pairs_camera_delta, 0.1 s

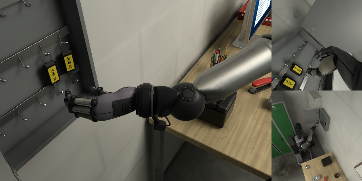R -105 11 487, -75 -33 57, -66 41 -63, 43, tips 13 11 105, 18 66 105, 4 67 105, -10 68 102. Camera 868, -6 -75 -66

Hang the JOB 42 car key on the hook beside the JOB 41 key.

position x=+5 y=+3 z=-3 rotation rx=-0.1 ry=+0.2 rz=-0.1 grip=-1 thumb thumb_x=+0 thumb_y=+0 thumb_z=+0 index index_x=+0 index_y=+0 index_z=+0 middle middle_x=+0 middle_y=+0 middle_z=+0 ring ring_x=+0 ring_y=+0 ring_z=+0
